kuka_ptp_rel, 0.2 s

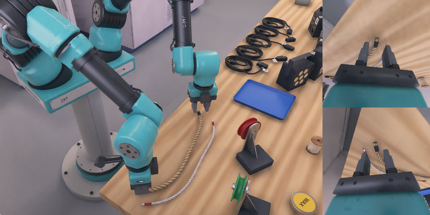R joints -5 51 86 -27 48 -28, 720 -224 855, 0 0 -100, -79 61 0, 36. L joints -11 46 106 -33 37 2, 630 153 845, -1 0 -100, 61 80 0, 36. Camera 1036 -455 1491, -53 52 -67, 71 71 -1

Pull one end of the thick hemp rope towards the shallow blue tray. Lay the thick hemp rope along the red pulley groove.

R: PTP_REL {A1 0.13, A2 0.28, A3 0.10, A4 -0.21, A5 -0.64, A6 -0.57}
L: PTP_REL {A1 0.12, A2 0.29, A3 0.05, A4 -0.26, A5 -0.39, A6 -0.20}
